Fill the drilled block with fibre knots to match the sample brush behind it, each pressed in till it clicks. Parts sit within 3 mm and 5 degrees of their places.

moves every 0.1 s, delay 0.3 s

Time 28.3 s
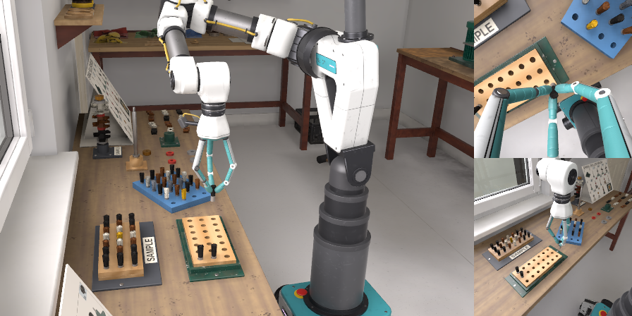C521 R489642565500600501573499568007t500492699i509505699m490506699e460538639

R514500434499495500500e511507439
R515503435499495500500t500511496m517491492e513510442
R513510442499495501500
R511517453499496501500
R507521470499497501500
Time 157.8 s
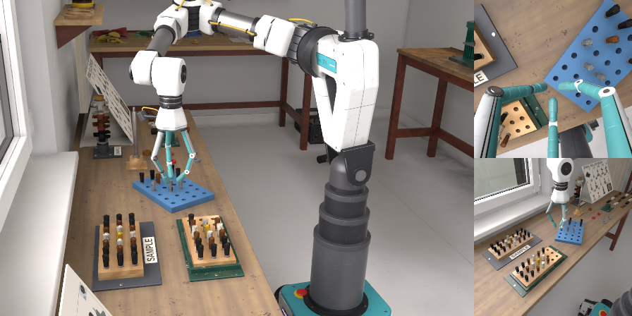C521 R457644597500600500570500571022t500482699i515508699m486509699e469544683

R480512548501508501500m499500500
R486516532501506501500
R493518518
R497512507501502500500
hold
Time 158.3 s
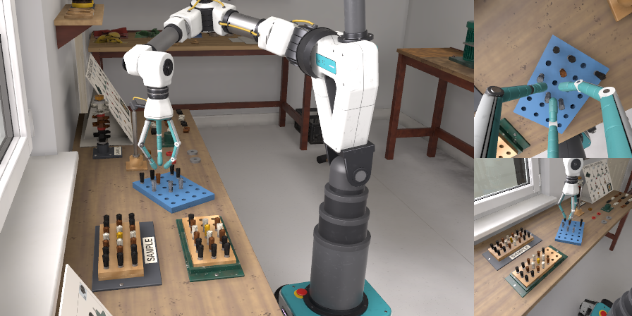C521 R446647622500600500579500561022t500482699i515508699m485509699e480548701

hold
R502499499
hold
R502500499
R501503499
R501506499
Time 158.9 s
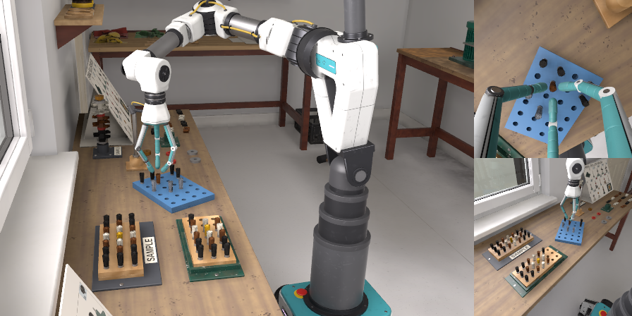C521 R445651625500600500581500559022t500482699i515508699m485509699e480549701

R501510499
R502512499
R502513499
R502511499
R501507499
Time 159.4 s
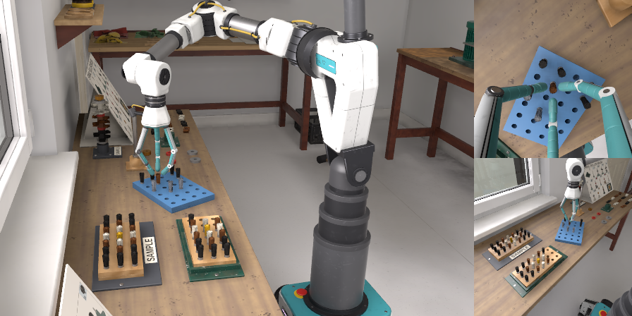C521 R445655625500600500581500559022t500482699i515508699m485509699e479551700

hold
hold
hold
Rt500503500i498499500m502499500
Rt500505500i496498500m504498500
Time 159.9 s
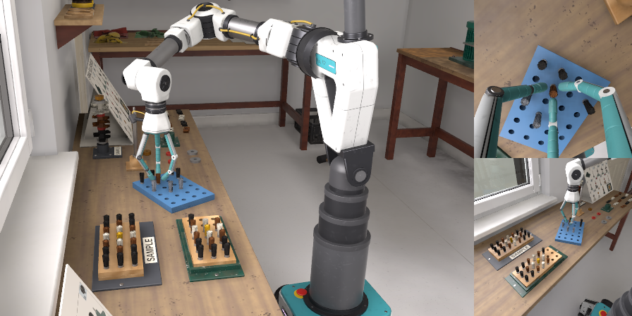C521 R445658625500600500581500559022t500482699i515508699m485509699e479552700

hold
Rt500505500i496498500m504498500
Rt500504500i496498500m504498500
Rm503498500
Rt500504498i495497498m505497498
Rt500509496i489494495m511493495
R501497500t500513494i483491492m516490492
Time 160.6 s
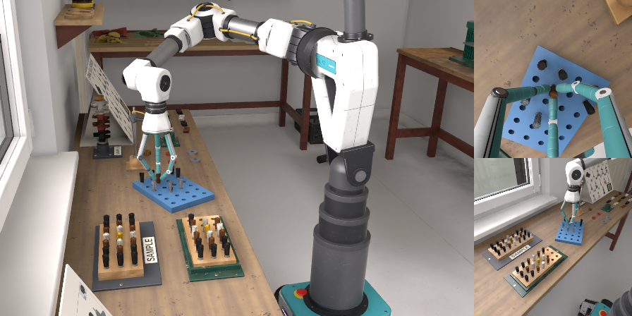C521 R445658625500600500581500559011t500489700i511506700m490507700e479552700

R501490500t500512495i484491493
R502481499t500511496e505492505
R504467495500499500500e504487502
R507458488500498500500
R515462473
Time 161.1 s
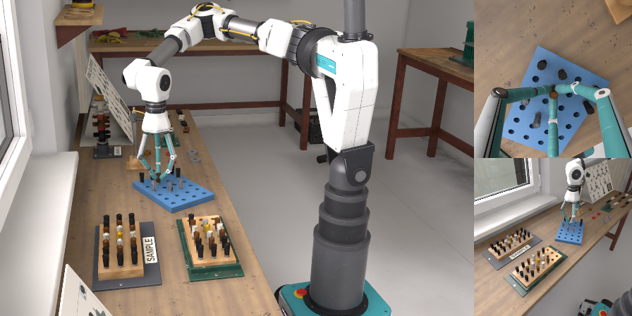C521 R445657625500600500581500559007t500491698i509505699m491506699e479551700

R523473458500497500500
R530486447500497500500e478487467
R533494443500497500500
R534498441500497500500
R535499441500497500500
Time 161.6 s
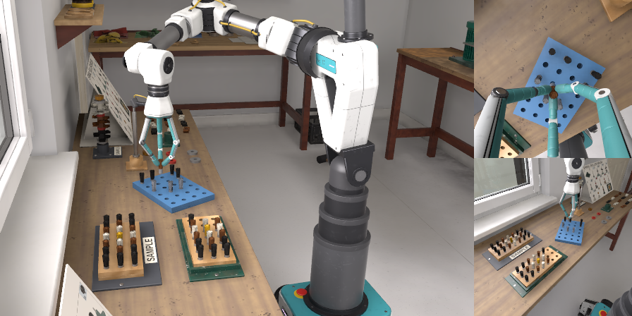C521 R450643615500600500579500561007t500491698i509505699m491506699e476544694

R534499441500497500500e476494447
R534499442499497500500e479495444
R534499442499497500500e482494444
R534499442499497500500
R534500442500497500500
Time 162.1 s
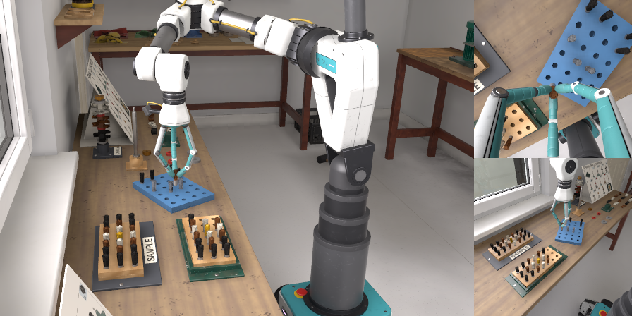C521 R464642591500600501576500565007t500491698i509505699m491506699e465540671

R533503444500497500500
R529511450500497500500
R523517460499497500500
R515520475
R508518487
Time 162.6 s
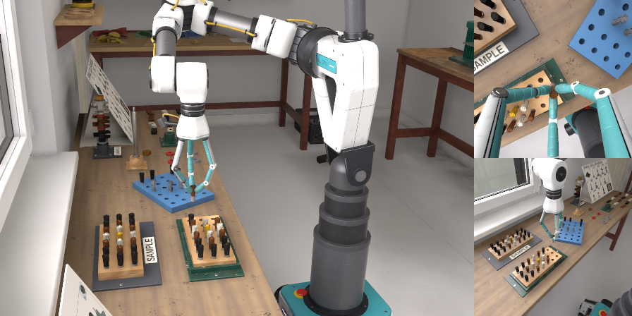C521 R478643566500600501573500568007t500491698i509505699m491506699e459540644

R503512496
hold
hold
R501500500
hold
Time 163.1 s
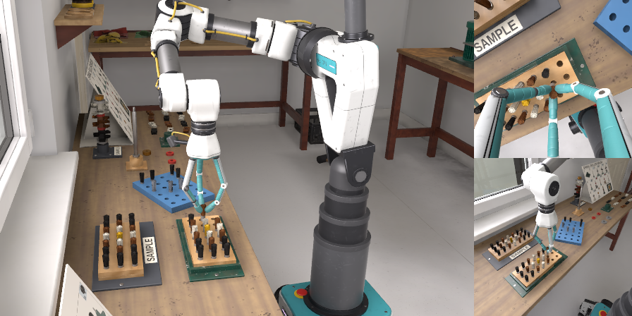C521 R483651558500600500572500570007t500491698i509505699m491506699e458544636

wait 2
R502500500
R502501500
R502504500
R501507500e500502498
R501509500
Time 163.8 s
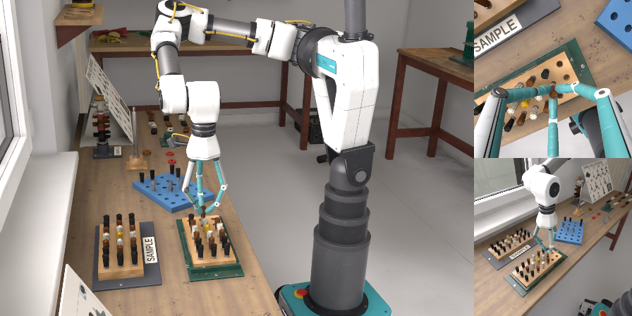C521 R483651558500600500572500570007t500491698i509505699m491506699e458545636

R501509499
R501508499t500510497i484491493
R501507500
R501504500
hold
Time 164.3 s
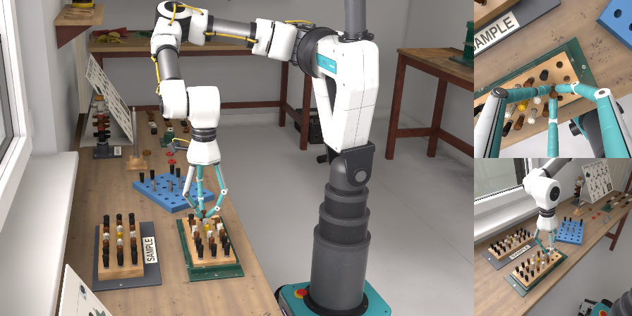C521 R483655558500600500572500570007t500491698i509505699m491506699e458546635

hold
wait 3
R501500500
hold
hold
Rt500505498i492496497m508496497
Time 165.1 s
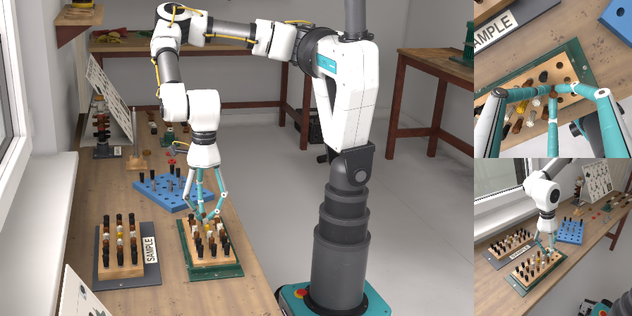C521 R483656558500600500572500570007t500490699i509505699m491505698e458547635

Rt500501500i500500501m500500501
Rt500499500i501501500m499500500
R501500499t500498500i501501500m499501500
Ri502501499m498501499
Rt500497500i502501500m498501500
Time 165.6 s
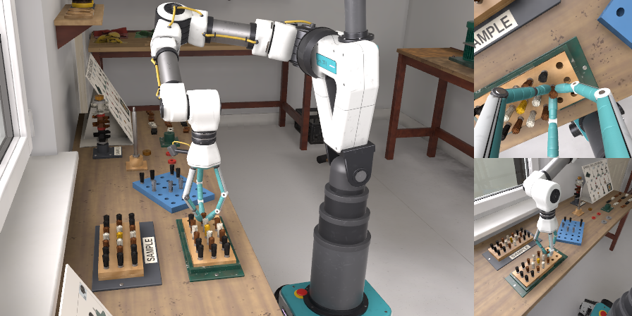C521 R483656558500600500572500570010t500489699i510505699m490506699e458547635

Ri502501500m498501500
Rt500497500i502502500m498501500
R501494500t500497501i502502501m498501501
R501486500m498501501
R500476504i501501501
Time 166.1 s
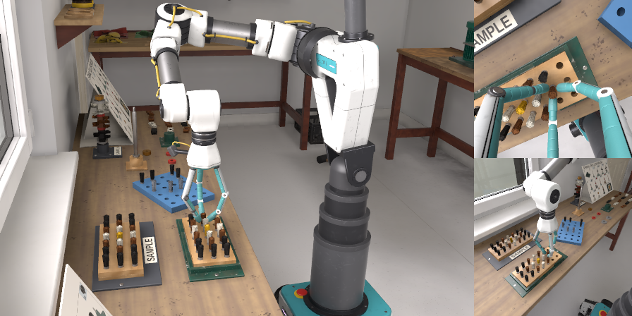C521 R483656558500600500572500570016t500485699i513507699m487507699e458547635

R498468511i501500500
R494470525500501500500
R488480542500503500500
R484491556e508495563
R481498563501504500500e512497569
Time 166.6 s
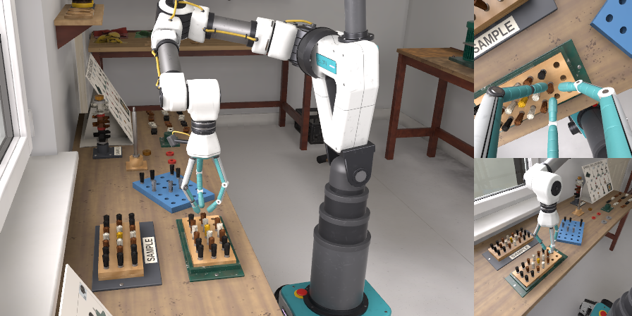C521 R482647561499600500572501569021t500483700i515508700m486508700e459542641

R481499564501503500500
R482499564501504500500
R482499563501504500500
R482499563500504500500
R482499563500503500500e535509568
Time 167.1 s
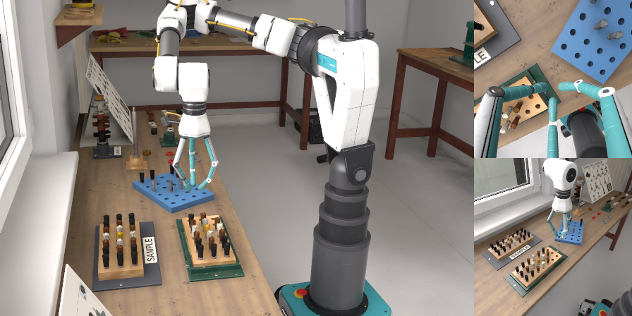C521 R474645587500600500575501566021t500483700i515508700m486508700e464540670

R482500564501503500500e538510564
R482499564501503500500e541510558
R482500563501504500500e544515556
R483502559e543524550
R485508552501503500500e538526541
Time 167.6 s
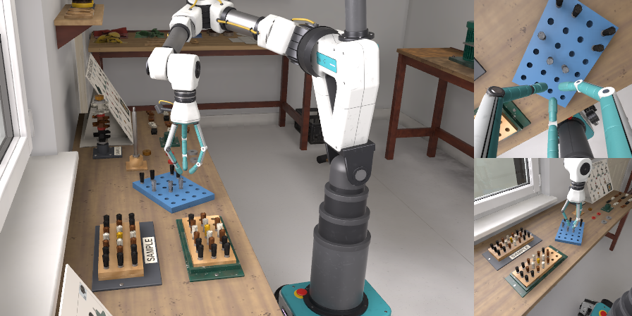C521 R466646615500600499579500562021t500483700i515508700m486508700e479544698

R488513540501502500500
R492516524501502500500
R498514511
hold
hold
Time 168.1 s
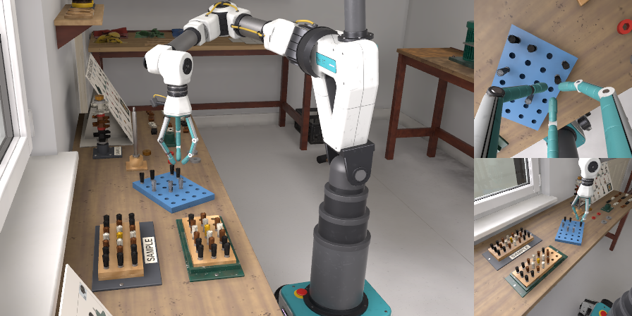C521 R459649636500600499581500559021t500483700i515508700m486508700e493553714

hold
hold
hold
hold
hold
R501498499
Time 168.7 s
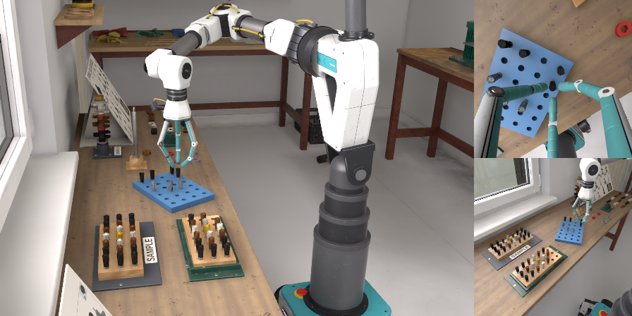C521 R459652637500600500581500558021t500483700i515508700m485508700e493553714

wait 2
R501502499
R500506499
R500511500
R501513500
R501513500
R501510499
R501506499
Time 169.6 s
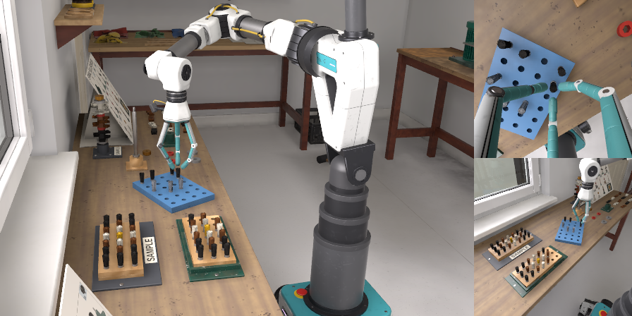C521 R458654636500600500581500558021t500483700i515508700m485508700e492554714

hold
hold
hold
Rt500503500i497499500m503499500
Rt500506500i496498500m504498500
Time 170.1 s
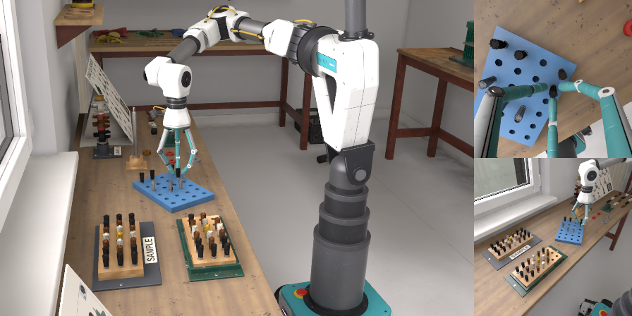C521 R459658637500600500581500558021t500483700i515508700m485508700e492555713

Ri496498500m505497500
Rt500505500i496497500m504497500
Rt500502499i498499499m502499499
Rt500507498i492496497m508496497
Rt500511495i486492494m514492494
Rt500514495i483490493m517490493
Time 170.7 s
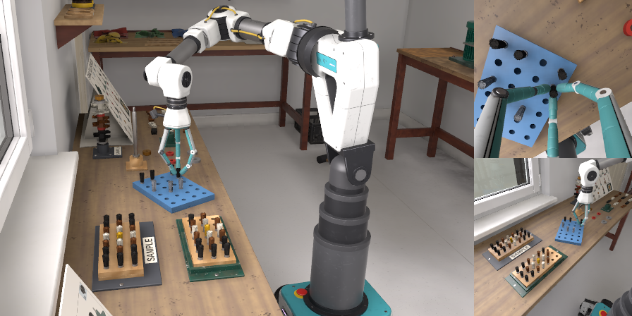C521 R459658637500600500581500558011t500489700i511506700m490506700e492555713

R501497499
R501490499t500512496m516489493
R501479498
R503465493i483491493
R507456485500499501500e501486500
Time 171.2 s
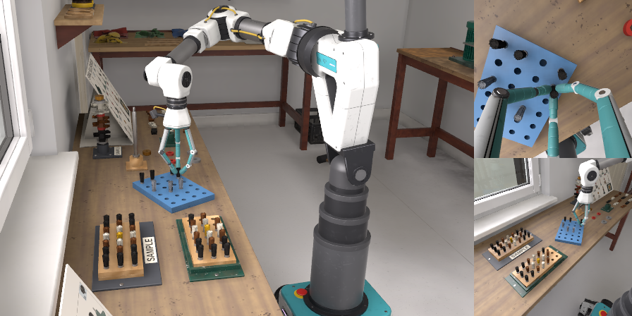C521 R459658636500600500581500558007t500491699i510506699m492506699e492555713

R514462468500498500500e486482486
R521475451500497500500
R526488439501496500500
R527495435500496500500
R528498434500496500500e458486445
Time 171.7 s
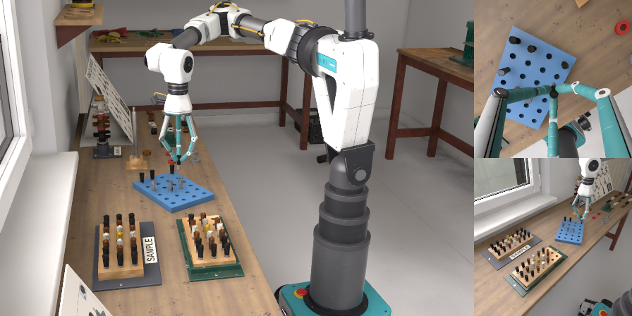C521 R461644630499600500581501559007t500491699i510506699m491506699e488549710

R528499435e461488441
R528499435500497500500e464489437
R528499435500497500500e468493434
R528499434499496500500e472497432
R528500434499496500500e477497429
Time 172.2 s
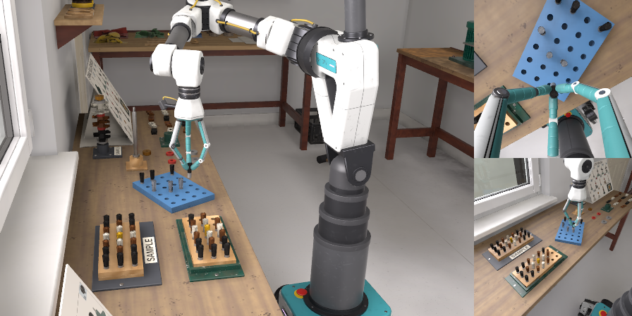C521 R472642603499600501577500563007t500491699i510506699m491506699e470543684

R528501435499496499500
R527502437499497500500
R525508443499497500500
R521516453499497500500
R513520469
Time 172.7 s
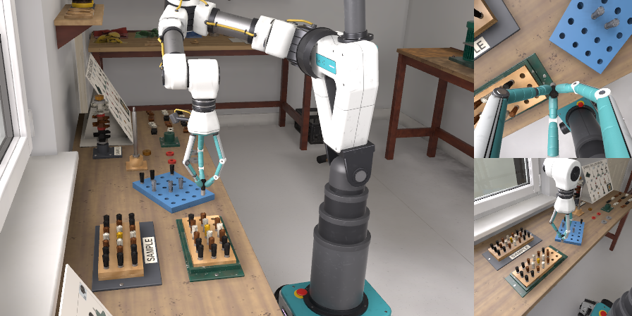C521 R484643575500600501574500568007t500491699i510506699m491506699e460541652

R507520484
R503513495
hold
R501501500
hold
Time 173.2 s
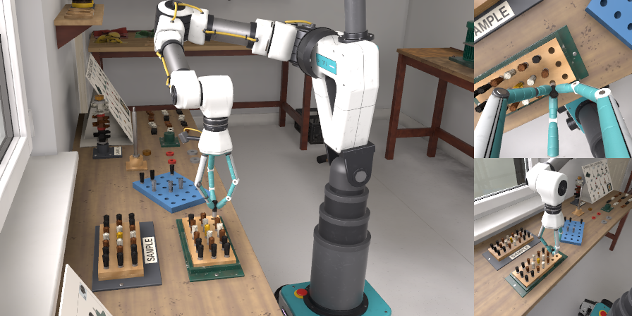C521 R490650559500600500572500570007t500491699i510506699m491506699e458547636

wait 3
R501500500
Rt500511496i482492492
hold
hold
R502502499
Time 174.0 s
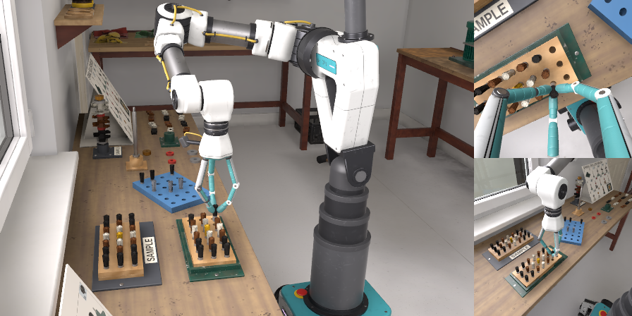C521 R490651560500600500572500570007t500491699i510506699m491506699e458547636

R502505499
R502509499e500503497
R502510500
R502510500
R502508500i484492493m516490492
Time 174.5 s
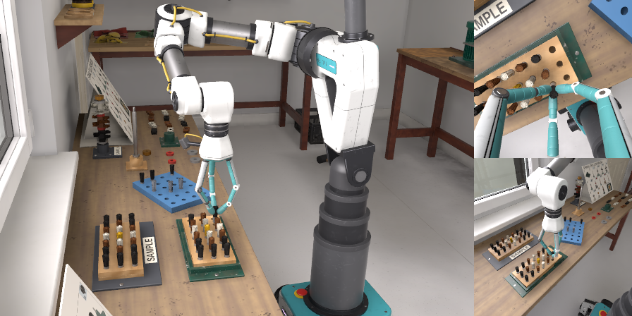C521 R491652559500600500572500570007t500491699i509506699m491505699e458548636

R501505499
hold
hold
R501499500
hold
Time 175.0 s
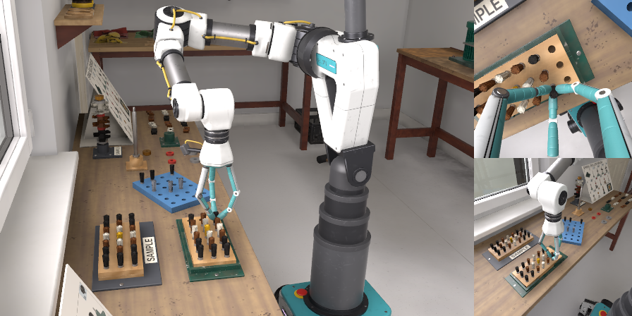C521 R491656559500600500572500570007t500491699i509506699m491505699e458549634

Rt500508497i487493495m512492495
Rt500503499i496498498m504497498
Rt500499500i501500500m499500500
Rt500499500i501501500m499501500
Rt500498500i501501500m499501500
Rt500498500i502501500m498501500
Rt500496500i503502500m497502500
hold
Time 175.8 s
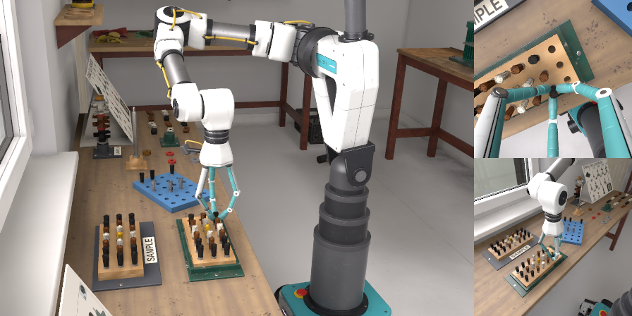C521 R491656560500600500572500570011t500489699i511507699m489506699e458549635

Rt500497500m498501500
Rt500498500
R501498499m499500500
R501490499i501500500
R500481501
R493473509
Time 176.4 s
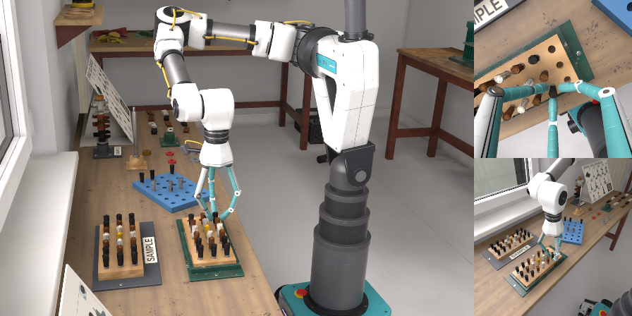C521 R491656560500600500572500570020t500484699i514509699m486508699e458549635

R484471519t500499500
R472479532
R463489543
R458497550501499500500e509499564
R455499553
